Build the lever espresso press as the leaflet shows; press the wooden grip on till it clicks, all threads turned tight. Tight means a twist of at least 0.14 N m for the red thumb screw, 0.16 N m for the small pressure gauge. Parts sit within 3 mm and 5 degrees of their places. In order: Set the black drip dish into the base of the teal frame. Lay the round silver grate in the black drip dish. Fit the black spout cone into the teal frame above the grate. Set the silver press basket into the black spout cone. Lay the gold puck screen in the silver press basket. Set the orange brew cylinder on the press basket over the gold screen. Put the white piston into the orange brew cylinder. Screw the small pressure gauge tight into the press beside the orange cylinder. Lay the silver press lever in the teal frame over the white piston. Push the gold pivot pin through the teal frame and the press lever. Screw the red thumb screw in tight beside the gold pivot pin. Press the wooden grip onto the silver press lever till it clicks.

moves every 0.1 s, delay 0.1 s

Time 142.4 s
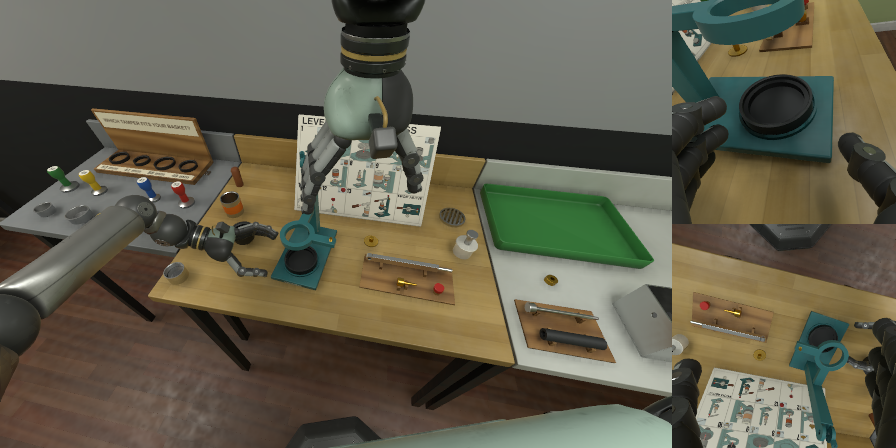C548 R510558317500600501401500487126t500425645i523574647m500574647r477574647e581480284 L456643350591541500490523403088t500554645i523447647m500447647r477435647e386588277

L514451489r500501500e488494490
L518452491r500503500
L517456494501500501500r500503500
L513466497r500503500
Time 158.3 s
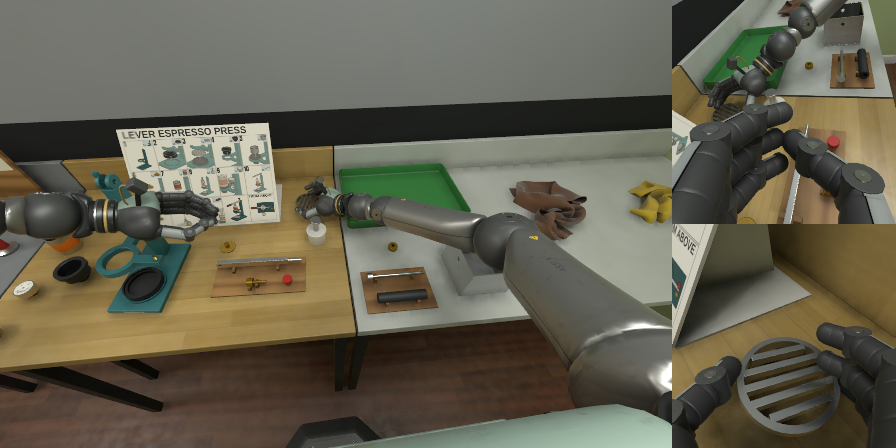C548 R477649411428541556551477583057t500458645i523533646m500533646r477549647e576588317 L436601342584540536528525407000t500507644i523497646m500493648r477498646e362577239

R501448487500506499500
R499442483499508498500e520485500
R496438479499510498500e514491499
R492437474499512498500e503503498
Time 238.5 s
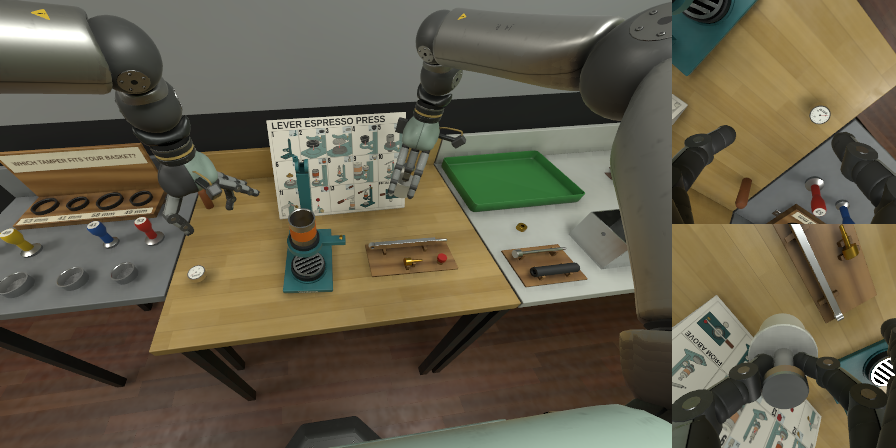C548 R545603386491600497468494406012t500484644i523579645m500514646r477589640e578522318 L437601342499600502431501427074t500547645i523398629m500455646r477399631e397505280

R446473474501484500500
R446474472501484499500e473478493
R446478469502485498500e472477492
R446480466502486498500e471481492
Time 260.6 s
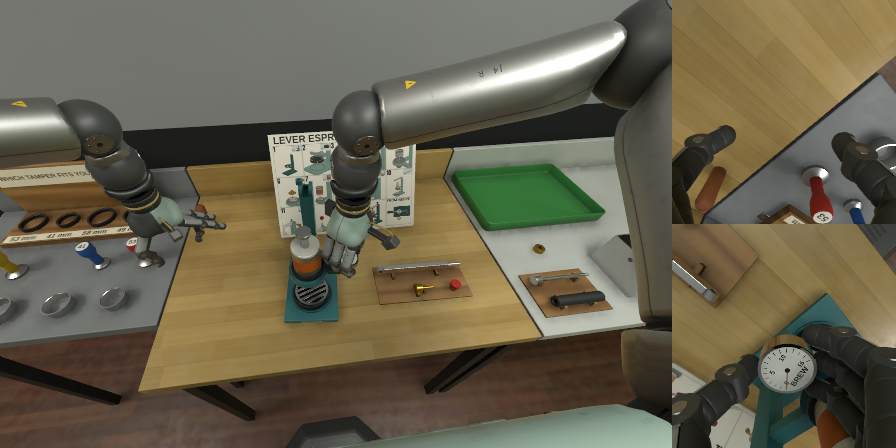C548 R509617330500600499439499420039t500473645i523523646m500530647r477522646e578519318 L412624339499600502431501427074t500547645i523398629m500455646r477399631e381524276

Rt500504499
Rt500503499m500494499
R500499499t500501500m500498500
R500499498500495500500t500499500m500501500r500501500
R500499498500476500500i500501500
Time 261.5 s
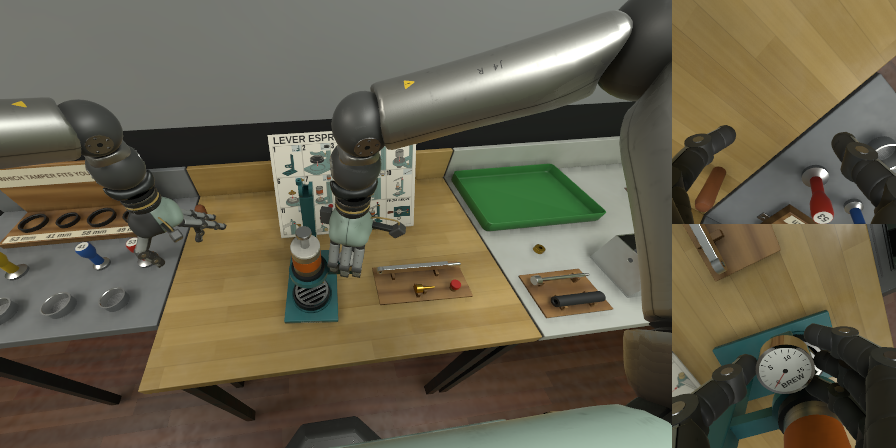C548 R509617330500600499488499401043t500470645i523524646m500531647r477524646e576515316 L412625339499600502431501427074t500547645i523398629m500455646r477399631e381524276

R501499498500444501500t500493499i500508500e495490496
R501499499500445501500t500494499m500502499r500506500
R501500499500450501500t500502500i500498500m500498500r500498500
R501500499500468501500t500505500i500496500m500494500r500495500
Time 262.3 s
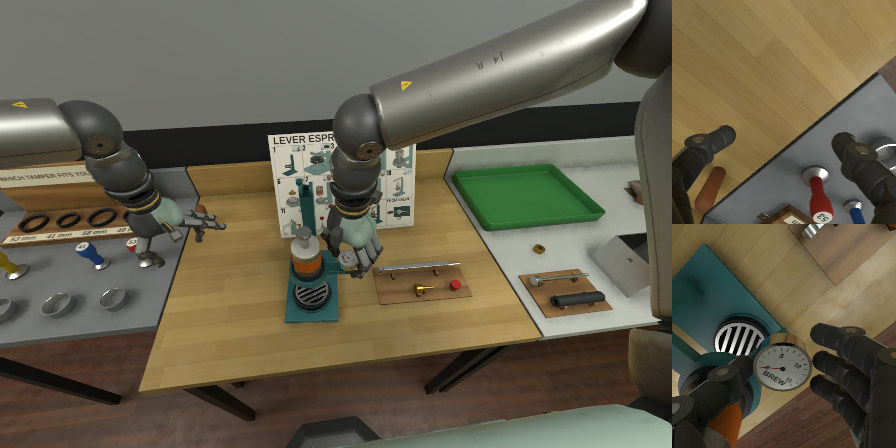C548 R509617330500600499583500444043t500468645i523528646m500529646r477527646e574510314 L412625339499600502431501427074t500547645i523398629m500455646r477399631e381524276

R501499499500543499500t500503499i500500501m500499500r500499500
R501500499500553499500t500508498i500498500m500496500r500497500
R502500499500556499500t500513497i500494499m500494499r500494499e504511505
R502499499500556499500t500512497
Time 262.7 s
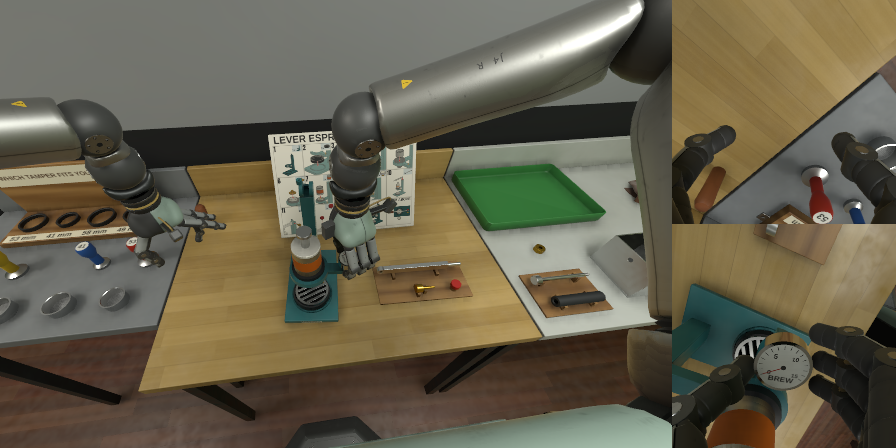C548 R509616330500600499544499410041t500470645i523527647m500528646r477526646e575513315 L412624339499600502431501427074t500547645i523398629m500455646r477399631e381523276

R502499498500555499500t500513497i500494499m500492498r500494499
R502499497500556499500m500490498e503509504
R502499497500552500500t500509498i500498500m500493499r500498500
R501499497500532500500t500503499i500501500m500498499r500501500
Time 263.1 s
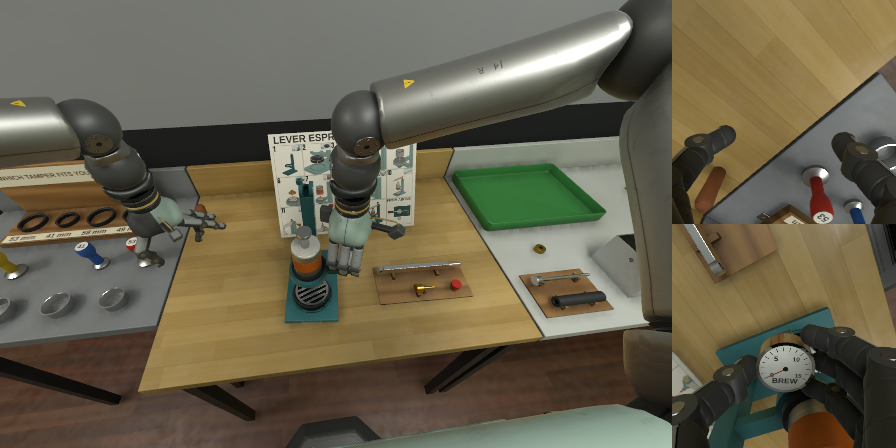C548 R509616330500600499462499407038t500472644i523521645m500529647r477520645e577516317 L412624339499600502431501427074t500547645i523398629m500455646r477399631e381523276

R501499497500507500500t500499500i500503500m500501500r500502500
R501499498500478500500t500499500r500503500
R501499498500456501500t500499500i500503500m500501500r500503500e495492497
R500499499500446501500t500499500i500503500m500501500r500503500
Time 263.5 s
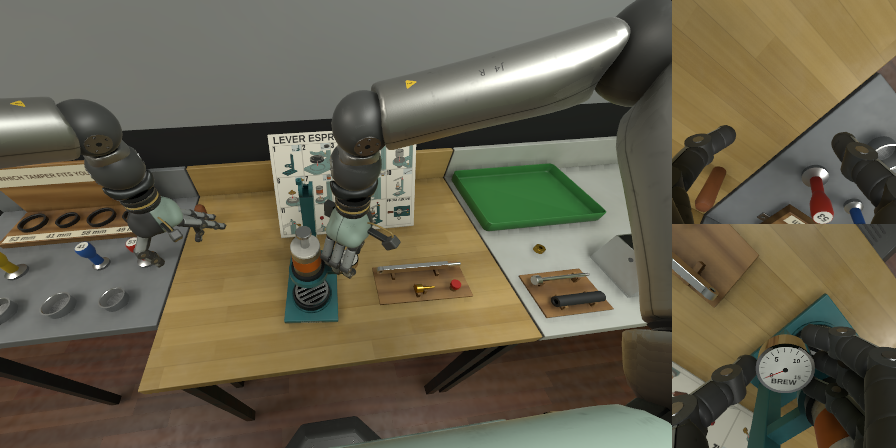C548 R509616330500600499450499414041t500471645i523522645m500530647r477521645e577518317 L412624339499600502431501427074t500547645i523398629m500455646r477399631e381523276

R500500499500445501500t500497500i500504500m500503500r500504500
R500500499500444501500t500494500i500508501m500505500r500508501e494490497
R501499499501444501500t500494500i500508501m500503500r500509501
R502499499501445501500t500496500m500501500
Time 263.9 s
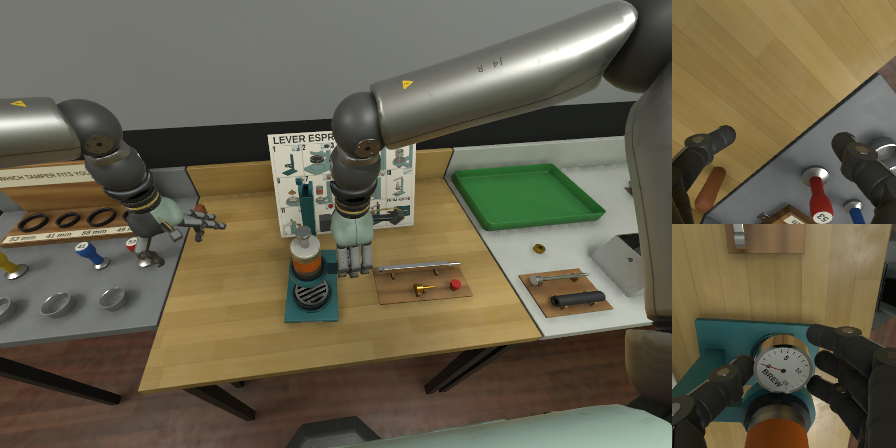C548 R509617330500600499528499404047t500468645i523527646m500532647r477526646e575513316 L412624339499600502431501427074t500547645i523398629m500455646r477399631e381523276

R501499498500449501500t500502500i500498500m500498500r500498500
R501499499500468501500t500505500i500496500m500495500
Rm500495500
Rt500505500i500496500m500495500r500496500
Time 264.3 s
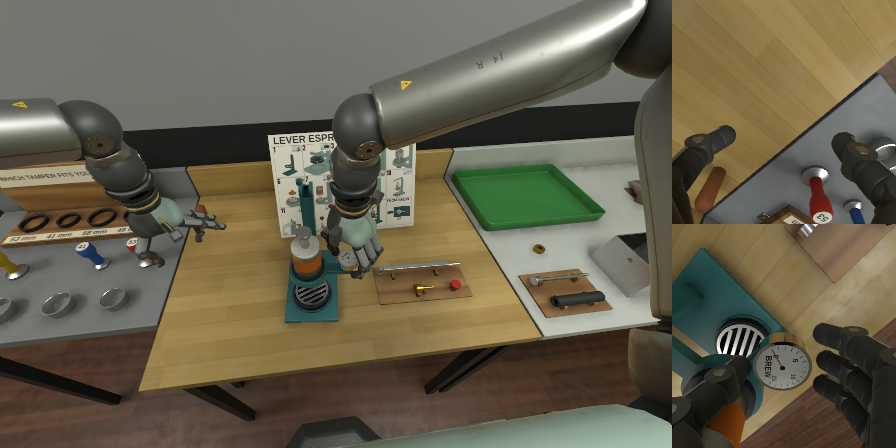C548 R509616330500600499582500443048t500466645i523530646m500532647r477529646e574510314 L412625339499600502431501427074t500547645i523398629m500455646r477399631e381524276

Rt500505500m500495500
Rt500502500i500500501m500499500r500500501
Rt500505499i500499500m500498500r500499500
Rt500510497i500496499m500496499r500496499
Rt500513496i500495498m500494498r500495498
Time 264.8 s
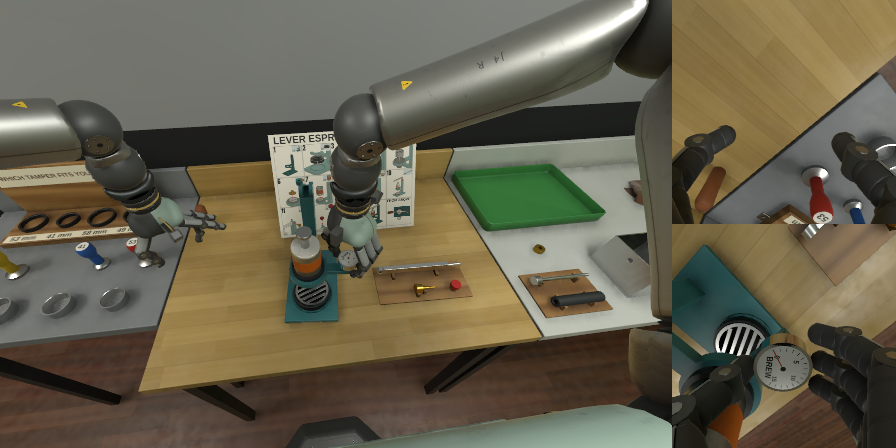C548 R509617330500600500583500444041t500469645i523527647m500528647r477526647e574510314 L412625339499600502431501427074t500547645i523398629m500455646r477399631e381524276

Rt500512497
R503499498t500513497i500496499m500491498r500496499
Rt500512497
hold
hold
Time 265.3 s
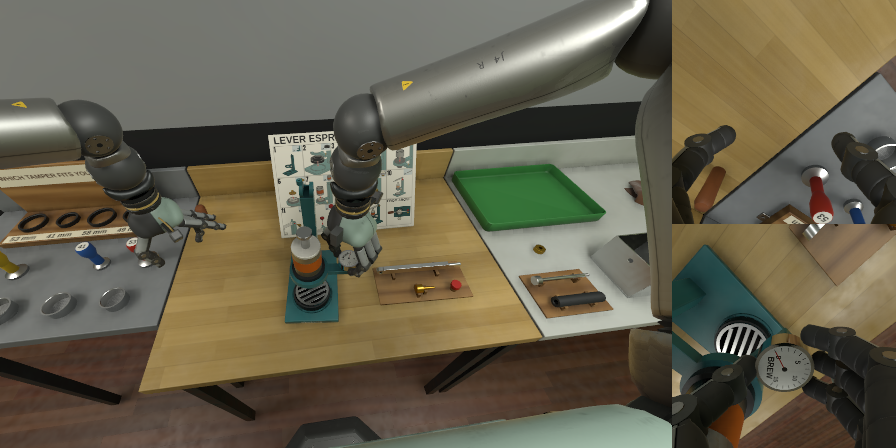C548 R509617330499600500583500444038t500472644i523520645m500528646r477520645e575510314 L412625339499600502431501427074t500547645i523398629m500455646r477399631e381524276

R503499498500523499500t500510497m500492498e499502501
R503499498500546499500t500510498i500500501m500492499r500500501
R503499498500555499500t500509498i500501501m500493499r500501501
R503499498500556499500e503510505
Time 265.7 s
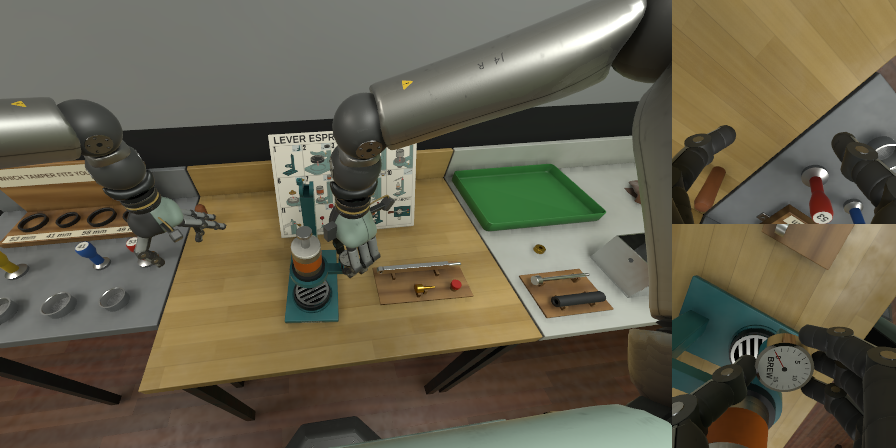C548 R509616330500600500552500415039t500471644i523520645m500528647r477520645e575511315 L412624339499600502431501427074t500547645i523398629m500455646r477399631e381523276

R503499498500556499500t500508498i500501500r500501500
R502499498500556499500t500506499i500501500m500494499r500501500
R502499498500556499500t500505499i500502500m500495499r500502500e503510504
R502499498500552500500t500504499i500501500m500496499r500501500
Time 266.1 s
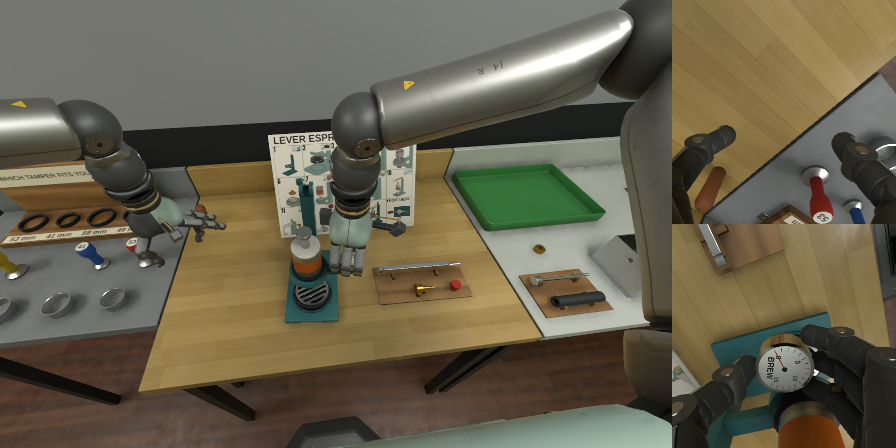C548 R509616330500600500473500404039t500471645i523521646m500528647r477521646e577516317 L412625339499600502431501427074t500547645i523398629m500455646r477399631e381523276

R502499498500533500500t500501500m500498500
R502499499500508499500t500499500i500499500m500499500r500499500
R501499499500479500500i500499500m500501500r500499500
R501499499500456500500t500499500i500501500r500501500e495491497
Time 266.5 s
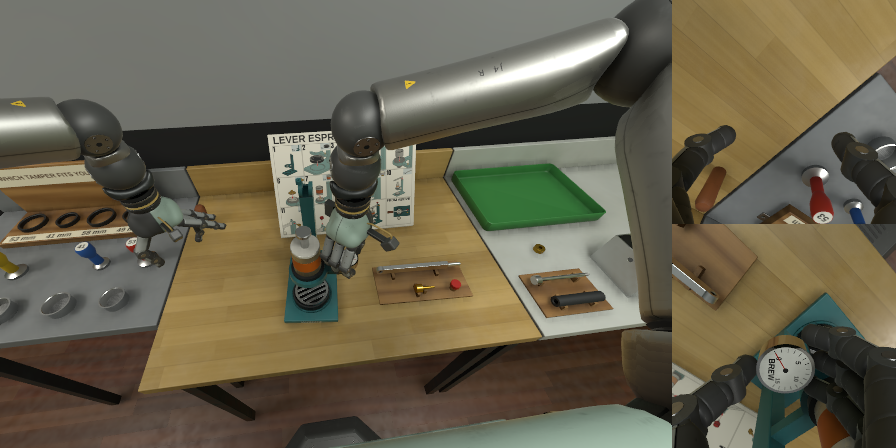C548 R509616330500600500443500418041t500471645i523522646m500529647r477521646e577518317 L412624339499600502431501427074t500547645i523398629m500455646r477399631e381523276

R501499499500447501500t500499500i500502500m500501500
R501499499500445501500t500497500i500504500m500503500r500504500
R501499499500445501500t500493500i500509501m500505500r500509501e494490496
R501499499500444501500t500493500i500509501m500504500r500510501
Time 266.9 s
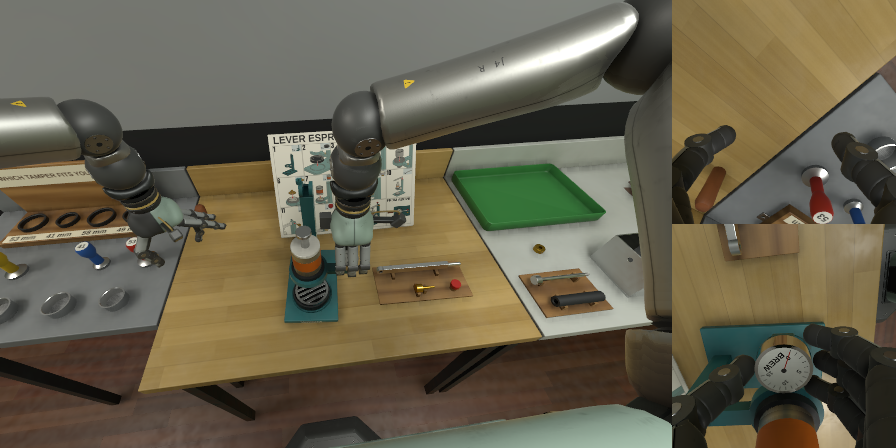C548 R509616330500600500518500402045t500468645i523524646m500531647r477524646e576514316 L412624339499600502431501427074t500547645i523398629m500455646r477399631e381523276

R500499499500445501500t500496500i500508501m500502500
R501500499500449501500t500502500i500498500m500497499r500497500e494491496
R501500499500468500500t500505500i500495500m500494499
hold
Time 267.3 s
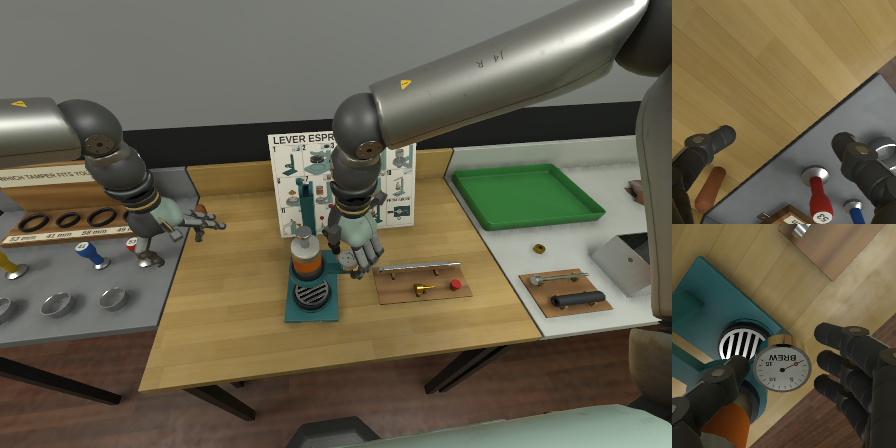C548 R509616330500600500581500441050t500465645i523530647m500532647r477530647e574510314 L412624339499600502431501427074t500547645i523398629m500455646r477399631e381523276

Rt500505500i500496500m500495500
R501499499500504501500t500505500i500498500m500496500
R502499499500522500500t500502500
R502499499501543499500t500506498i500497499r500496499
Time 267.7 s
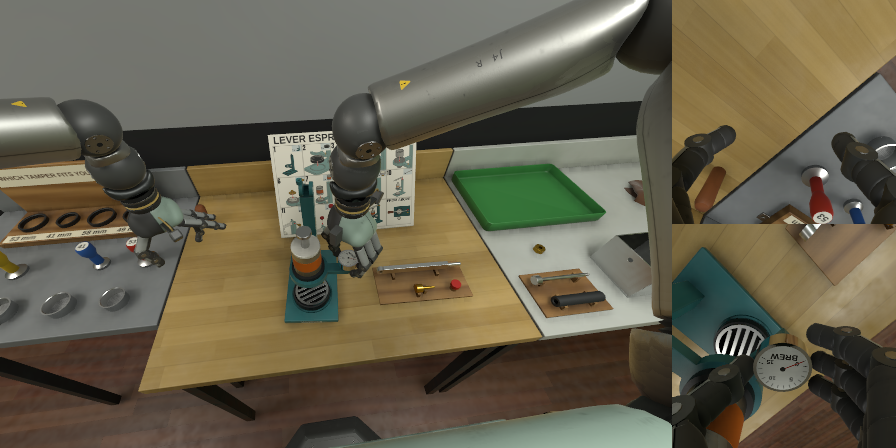C548 R509616330500600500579500439041t500469645i523526647m500528646r477526647e574509314 L412624339499600502431501427074t500547645i523398629m500455646r477399631e381523276

R501499499501554499500t500514496i500493498m500494498r500493498
R501499499500555500500t500520494i500491498m500491498r500490498e504510505
R501499499500555500500t500517495i500493498m500490497r500493498
R502499498500556499500i500495499m500487497r500494499
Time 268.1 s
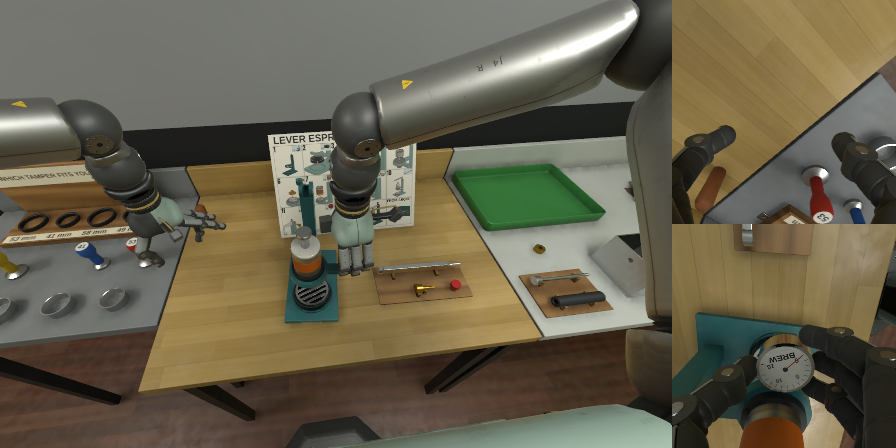C548 R509616330500600500514500401038t500473644i523519645m500529646r477520645e575514315 L412625339499600502431501427074t500547645i523398629m500455646r477399631e381524276

R502499497500556499500t500512497i500498500m500490498r500496499e502510504
R501499498501552499500t500508498i500500501m500493499r500498500
R501499498501532500500t500503500i500501500m500498500r500499500
R501499498500508500500t500500499m500501500r500501500
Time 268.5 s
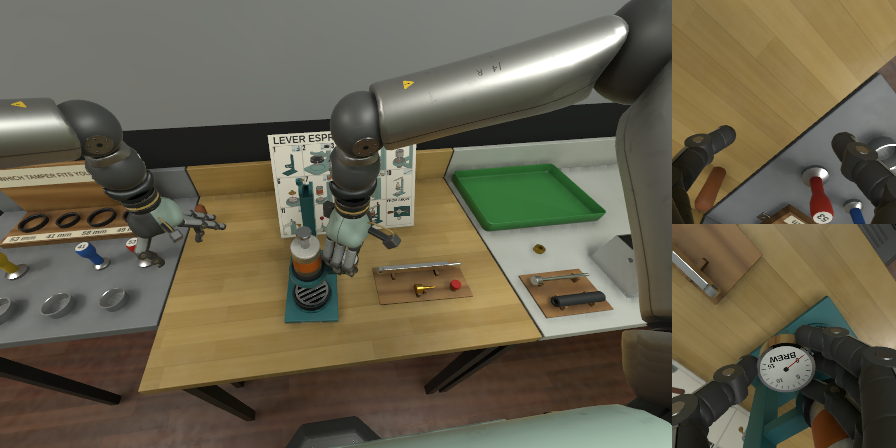C548 R509616330501600500441500419039t500472644i523517645m500529647r477519645e577517317 L412625339499600502431501427074t500547645i523398629m500455646r477399631e381523276

R501500499500479500500t500500499
R501500499500456500500t500500499i500502500m500501500r500502500e496492497
R501499498500446501500t500499500m500501500
R501499498500445501500t500497500i500504500m500503500r500504500
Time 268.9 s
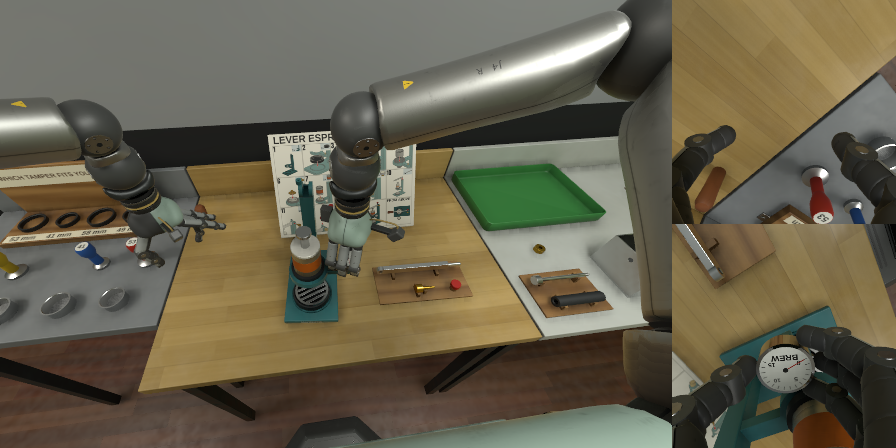C548 R509616330501600500477500403042t500471644i523519645m500531647r477521645e576516317 L412624339499600502432501427074t500547645i523398629m500455646r477399631e381523276

R501499499500445501500t500493501i500510501m500506500r500510501e494489496
R501499499500445501500t500493501i500512502m500504500r500511501
R501499499500445501500m500502500
R501500499500448500500t500502500i500499501m500498500r500498500
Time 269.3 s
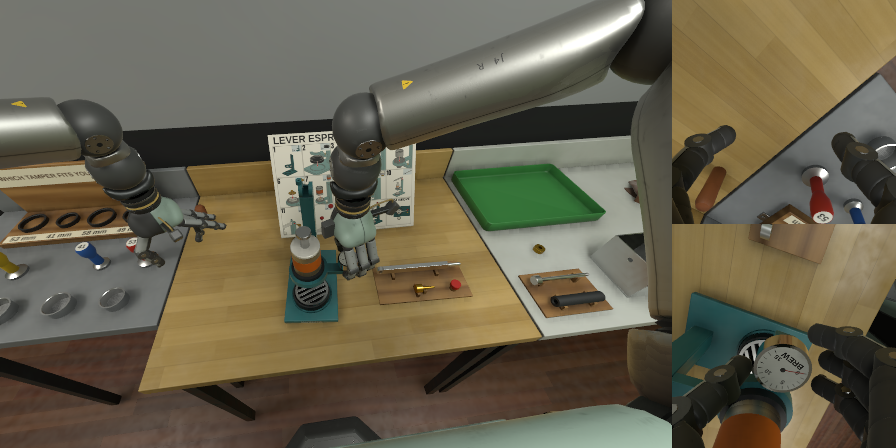C548 R509616330500600500556500417052t500465645i523528646m500535647r477530646e575512315 L412624339499600502431501427074t500547645i523398629m500455646r477399631e381523276

R501499499500468500500t500505500m500495500
Rm500495500
Rt500505500m500495500r500497500
R501500499500500500500t500505500m500495500
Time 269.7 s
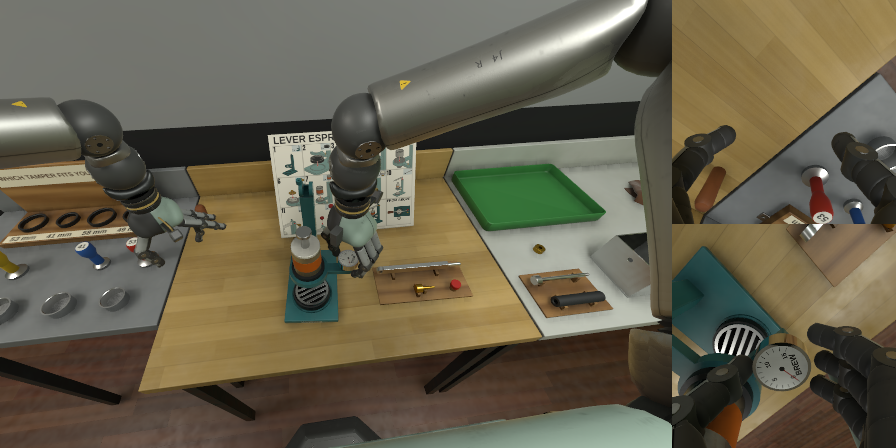C548 R509616330501600500583499444045t500467645i523526647m500531647r477527646e574510314 L412625339499600502431501427074t500547645i523398629m500455646r477399631e381524276

Rt500502499i500499499m500499499r500500501
Rt500508498i500496499m500497499r500497500
R502499499500504500500t500515495i500492498m500494498r500494498
R502499499500523500500t500519494i500491498m500491498r500491497e501503501
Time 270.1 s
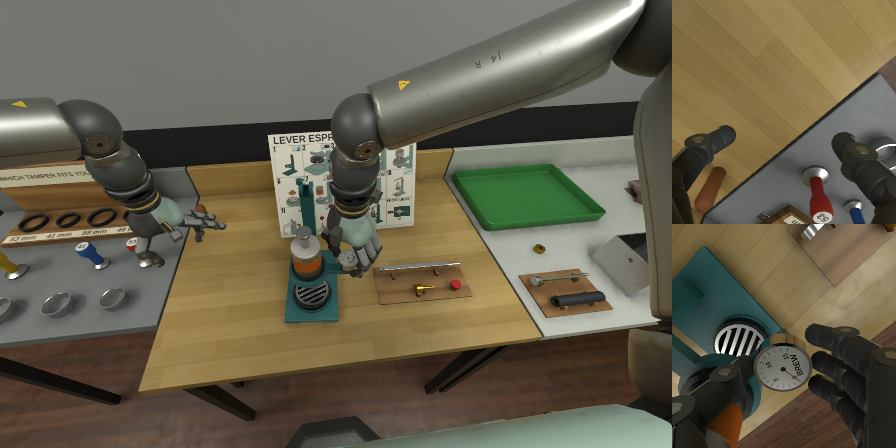C548 R509616330501600500583499444041t500470645i523524646m500528646r477525647e574510314 L412625339499600502431501427074t500547645i523398629m500455646r477399631e381523276

R502499498501544500500
R503499498501554499500t500517495i500495499m500489498r500495499
R503499498500556500500t500515496i500497500r500498500e504510505
R502499498500556500500t500513497i500499500m500490498r500499501
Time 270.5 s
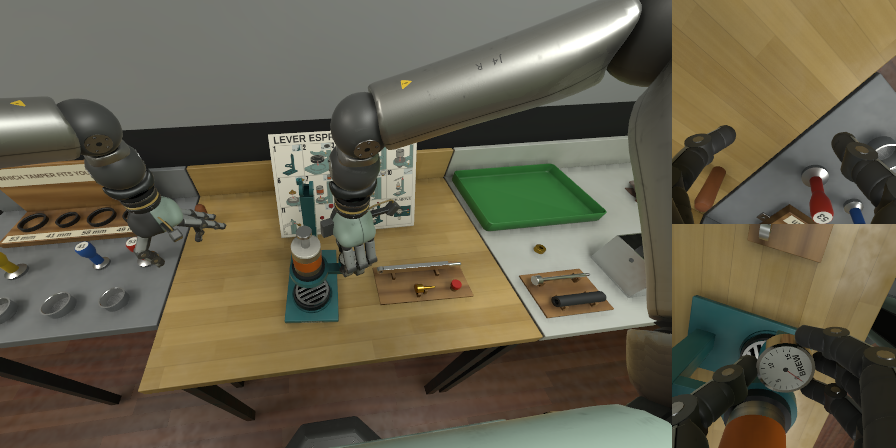C548 R509616330501600500534500406038t500472644i523517645m500529646r477519644e575512315 L412624339499600502431501427074t500547645i523398629m500455646r477399631e381523276

R502499497500556499500t500510498i500500501m500492499r500500501
R502499498500556499500t500508498i500501500m500493499r500501500
R502499498500553500500t500506499i500501500m500495499r500501500e503509503
R501499498501533500500t500502500m500498500r500500499
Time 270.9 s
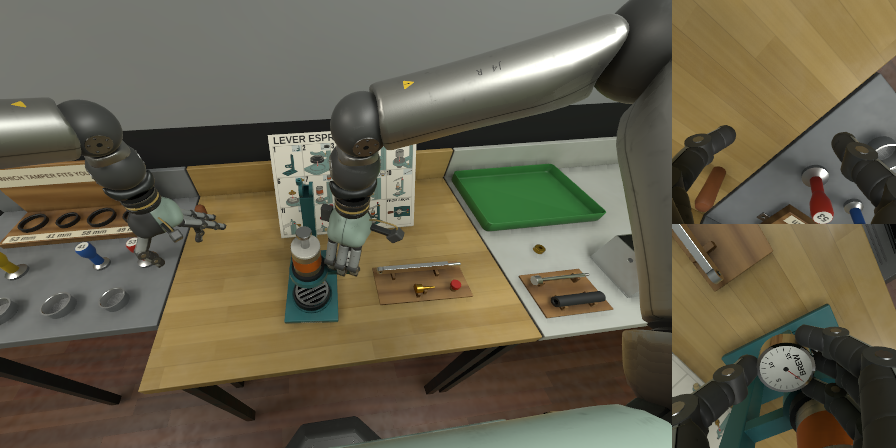C548 R509616330500600499454500411039t500472644i523518645m500529647r477520645e577517317 L412625339499600502431501427074t500547645i523398629m500455646r477399631e381523276

R501499498501507500500t500499500i500499500m500500499r500499500
R501499498500479500500i500500499m500500499r500499500
R501499499500456500500i500501500m500501500r500501500
R501499499500446501500t500499499i500502500r500502500
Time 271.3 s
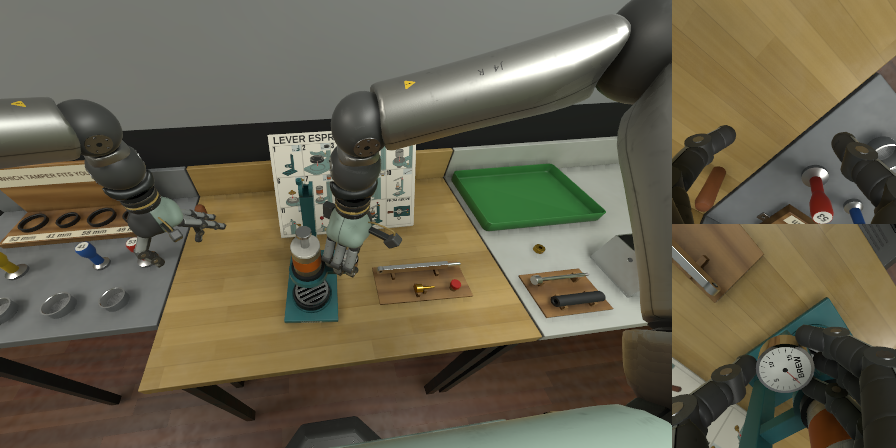C548 R509616330500600500457500410042t500470645i523518645m500530646r477520645e577517317 L412624339499600502432501427074t500547645i523398629m500455646r477399631e381523276

R501499499500445501500t500497499i500504500m500503500r500504500e496490496
R501499499500445501500t500493500i500510501m500506500r500510501
R501499499500445500500t500493500i500513501m500505500r500510501
R501500499500444500500t500496500m500502500r500508501e493490496
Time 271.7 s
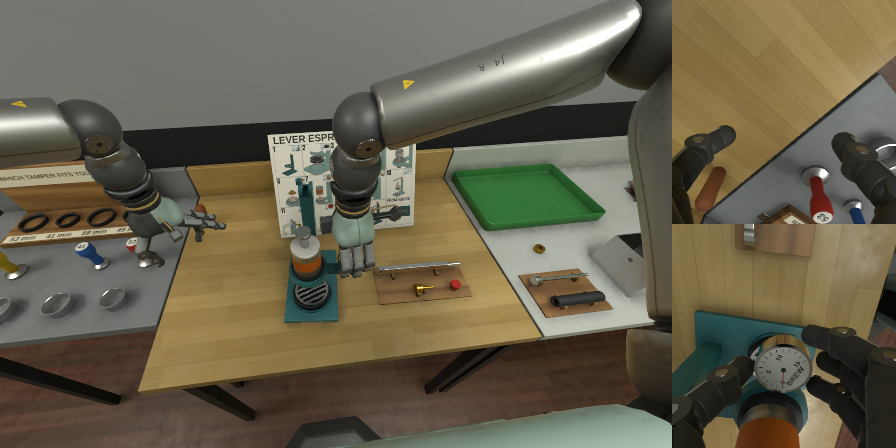C548 R509616330500600500537500407050t500466644i523524645m500534646r477526646e576513316 L412624339499600502431501427074t500547645i523398629m500455646r477399631e381523276

R500500499500448501500t500502500i500499501m500498500r500498500
R501499499500468501500t500504501i500496501m500494501
R501499499500489500500m500495500r500496500
R502499499500498500500t500504500m500495500r500497500
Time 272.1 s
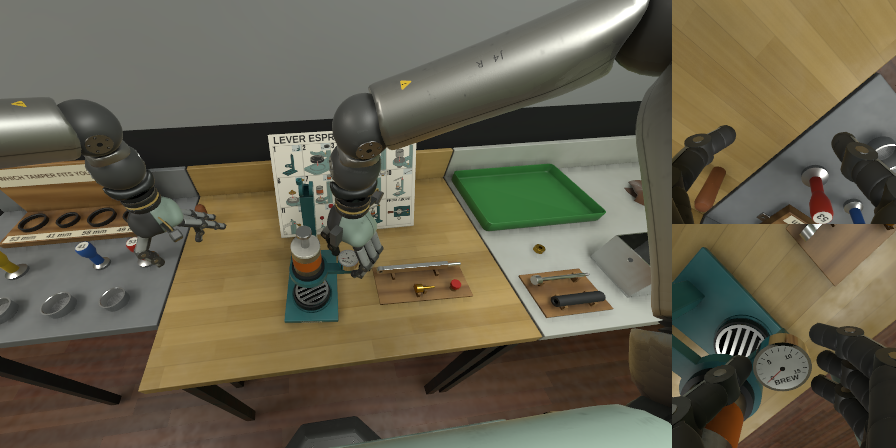C548 R509616330500600500583500444048t500466645i523527647m500532647r477528646e574510314 L412624339499600502431501427074t500547645i523398629m500455646r477399631e381523276

R501499499500503500500t500505500i500499500m500495500
R501499499501523500500t500502500m500499500r500501501
R501500499501544500500t500505499i500497499m500499499r500499500e503508504
R501500499500554500500t500512497i500493499m500495499r500495499
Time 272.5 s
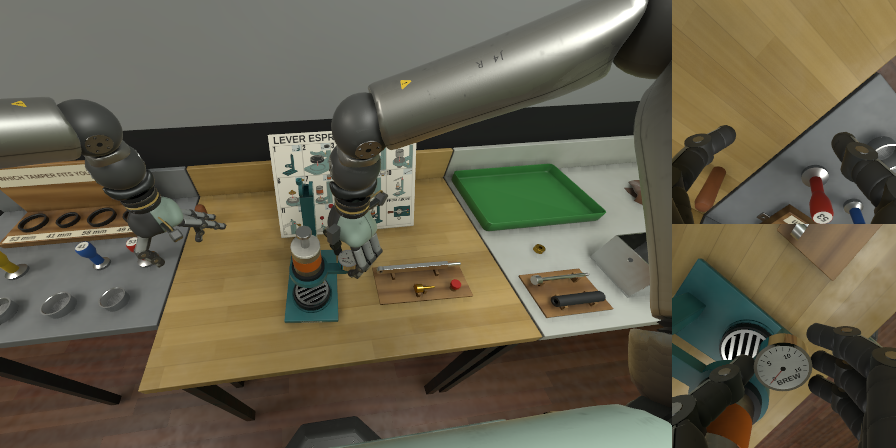C548 R509616330500600500568500427042t500469645i523526647m500529647r477527647e574510314 L412624339499600502431501427074t500547645i523398629m500455646r477399631e381523276

R502499499500555500500t500519494i500490497m500491497r500491497
R502499499500555500500m500490498r500492498e503509504
R502499498500556499500i500493499m500488498r500493499
R501499497500555499500t500512497i500498500m500490499r500496500
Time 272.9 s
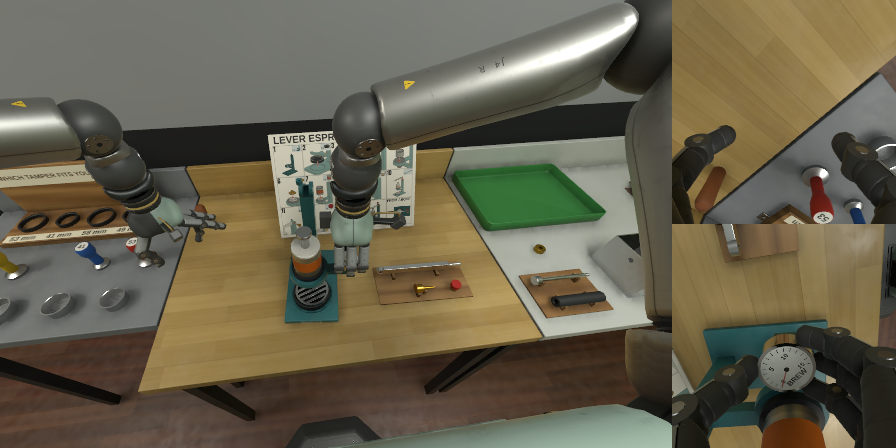C548 R509616330500600500493500400038t500473644i523518644m500529646r477520645e576514316 L412625339499600502431501427074t500547645i523398629m500455646r477399631e381523276

R501499498500552500500t500508498i500499500m500493499r500498500
R501499498500532500500t500503500i500500499m500498500r500500499
R501499498500508500500t500500499i500501500m500501500r500501500
R501499499500478500500i500501500r500502500e496494498
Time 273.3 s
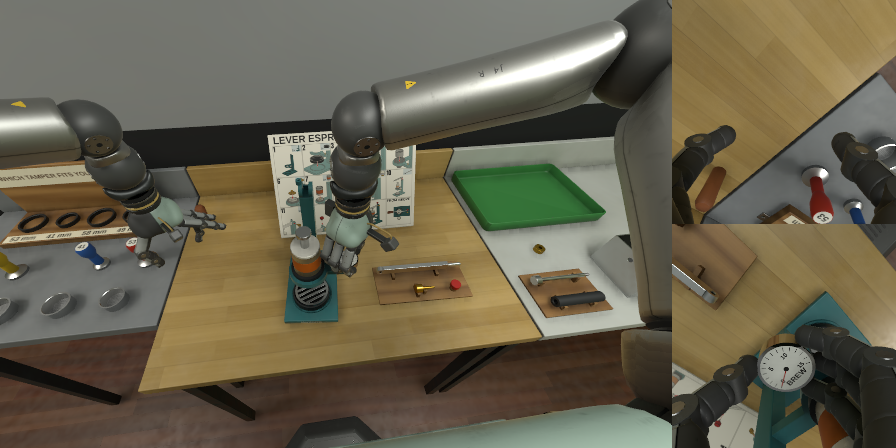C548 R509616330500600500439500421040t500472645i523517645m500530647r477520645e577519318 L412624339499600502431501427074t500547645i523398629m500455646r477399631e380523276

R501499499500456500500t500500499i500502500m500501500r500502500
R501499498501447501500t500499500m500501500r500502500
R501500498500444501500t500498500i500504500m500503500r500503500e496491497
R500499499500445501500t500494501i500509501m500506500r500509501
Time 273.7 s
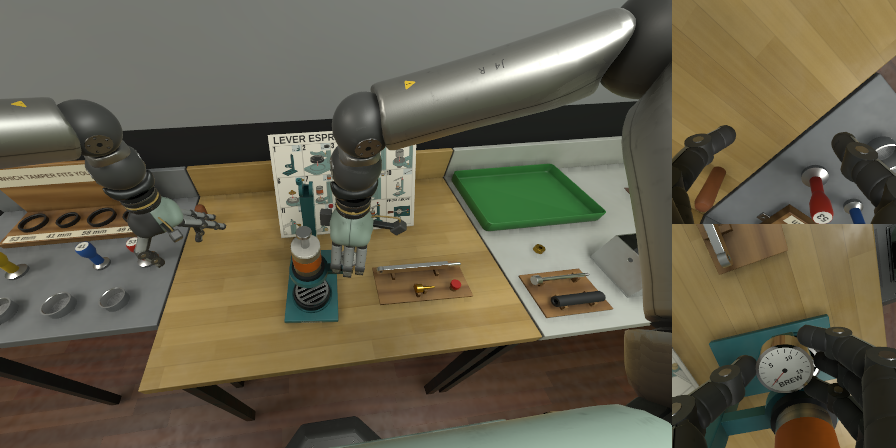C548 R509616330500600500497500400043t500470644i523519645m500531647r477522645e577516317 L412624339499600502431501427074t500547645i523398629m500455646r477399631e381523276

R500499499500444500500t500493501i500512502m500504500r500509501
R501499499500445500500t500493501i500510502m500502500r500508501e494489495
R501500499500449501500t500501500i500499501m500497500r500499501
R501499499500469501500t500505500i500496500m500495500r500496501
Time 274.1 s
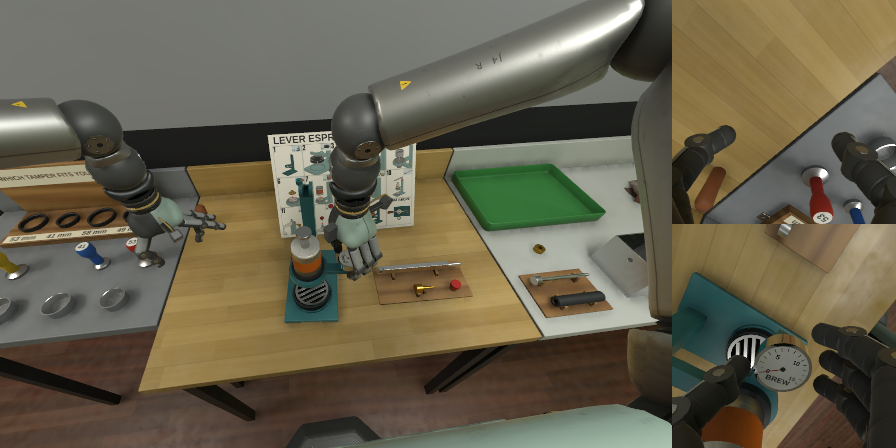C548 R509616330501600500571500429053t500464645i523530647m500535647r477531646e574511315 L412625339499600502432501427074t500547645i523398629m500455646r477399631e381523276

R501499499500489500500t500505500m500495500
Rt500505500m500495500r500497500
Rt500505500m500494500
Rt500503499i500499499m500498499r500498499
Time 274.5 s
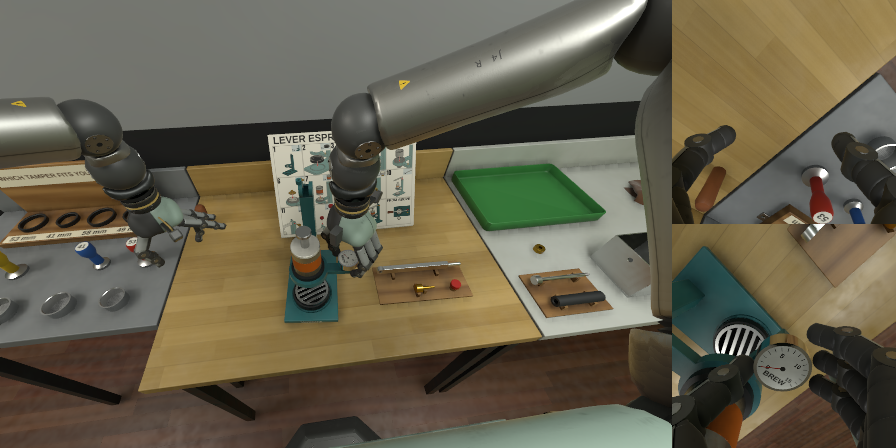C548 R509616330500600500583500444043t500469645i523526647m500530647r477527647e573510314 L412624339499600502431501427074t500547645i523398629m500455646r477399631e381523276

Rt500508498i500495499m500497499r500495499
R502500498500504500500t500515496i500492498m500494498r500492498
R502499498500523500500t500518494i500491498m500491498r500491498
R502499498500543500500t500516495i500494499
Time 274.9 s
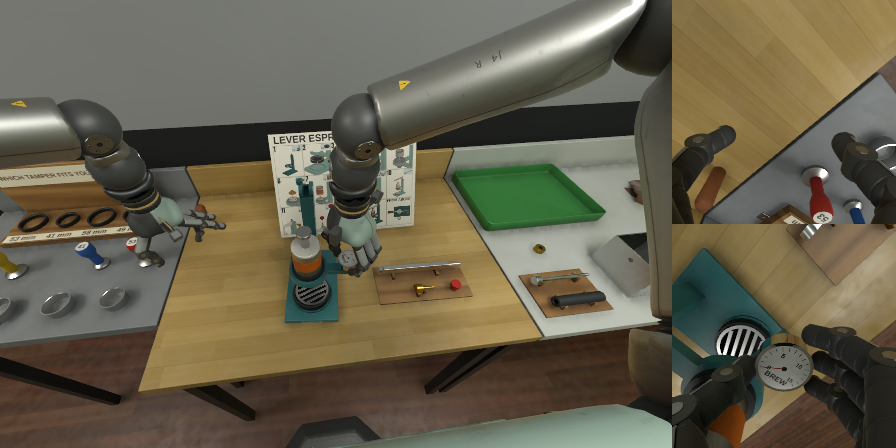C548 R509616330500600500579500439039t500471645i523521645m500528646r477521645e574510314 L412624339499600502431501427074t500547645i523398629m500455646r477399631e381523276

R503499498500554500500t500515496i500496500m500490498r500496499e504510505
R503499498501557499500t500511498i500499501m500492499r500498500
R502499498501556499500t500508498i500501500m500493499r500499500
R502499498500556500500t500506499i500502501m500495500r500501501e504511504
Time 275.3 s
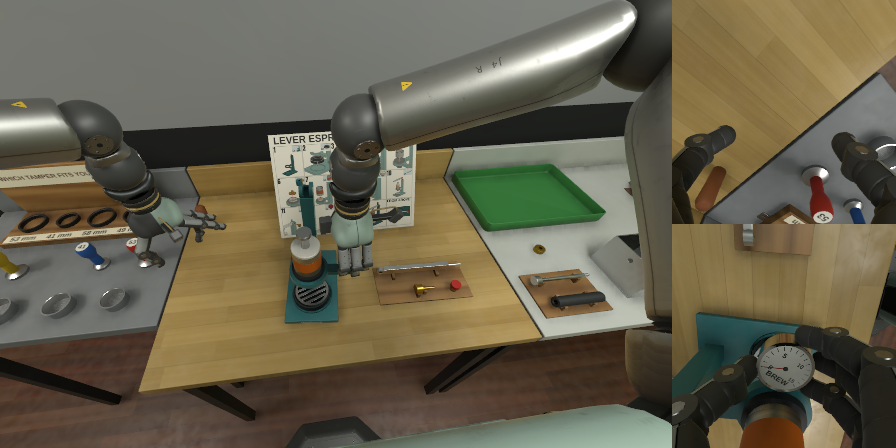C548 R509617330500600500514500401039t500472645i523517645m500529647r477519645e575514316 L412625339499600502431501427074t500547645i523398629m500455646r477399631e381524276

R502499498500557500500t500504499i500503500m500496499
R502499498500553500500t500503499m500497499r500501500
R501499498500532500500t500501500i500499500m500499500
R501499499500507500500t500500499m500499500r500499500
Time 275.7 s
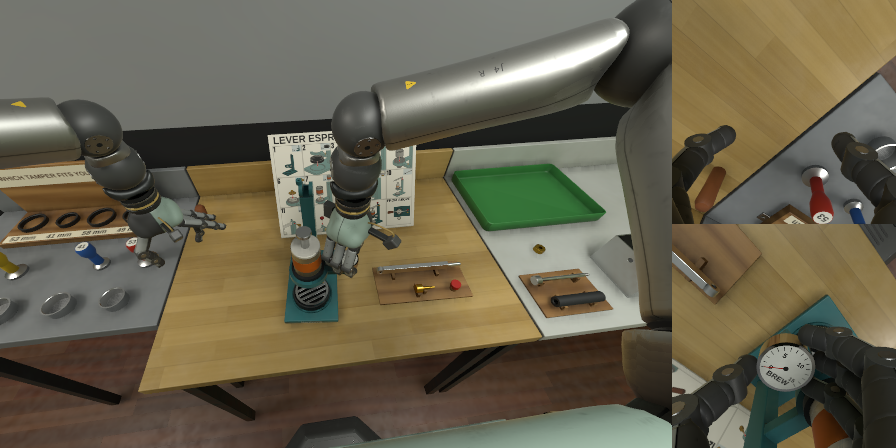C548 R509616330500600500441500419040t500472645i523520645m500529647r477520646e577518317 L412625339499600502431501427074t500547645i523398629m500455646r477399631e381523276

R501499499501479500500t500499500i500499500m500501500r500500499e496494498
R501499499501456500500i500501500r500501500
R501499498500447500500t500499500m500501500
R501500499500445500500t500497500i500503500m500503500r500503500e495491497
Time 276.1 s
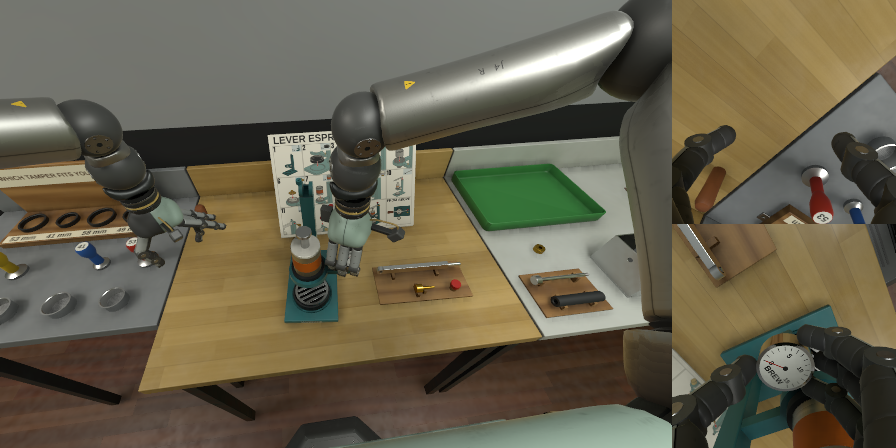C548 R509616330500600501477501403042t500470645i523519645m500530647r477520645e577516317 L412624339499600502431501427074t500547645i523398629m500455646r477399631e381523276

R501500499500445501500t500493500i500510500m500506500r500510500
R501499499500444501500t500493500i500512501m500505500r500511501
R501499499500444500500t500496500i500511501m500502500r500510501e494490496
R501499499500449500500t500502500i500499501m500497500r500499501
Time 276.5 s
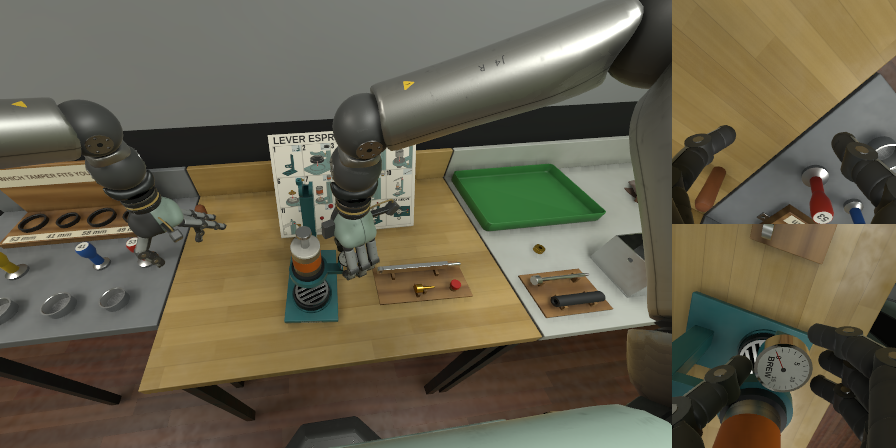C548 R509616330500600500555500417053t500465645i523528646m500535647r477529646e575513315 L412625339499600502431501427074t500547645i523398629m500455646r477399631e381524276

R501499499500467500500t500505500m500495499
Rm500495500
Rt500505500m500495500r500497500
R501500499500504500500t500505500m500495500r500498500
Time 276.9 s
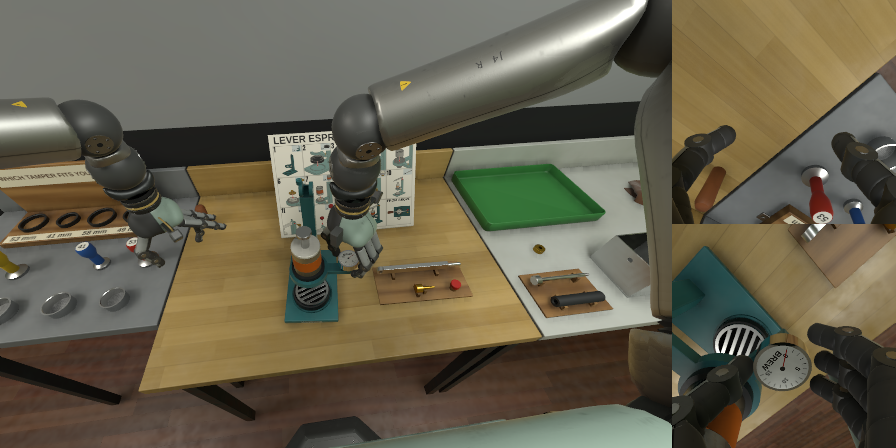C548 R509616330500600500583500445045t500468645i523526647m500531647r477527647e574510314 L412625339499600502431501427074t500547645i523398629m500455646r477399631e381524276

R501500499500523500500t500501500i500499500m500499500r500499500
R502499499500543500500t500505499i500497499m500499499r500498499e503507503
R502499499500553500500t500512497i500493499m500495499r500494499
R501499499500556500500t500519494i500490497m500491498r500491498
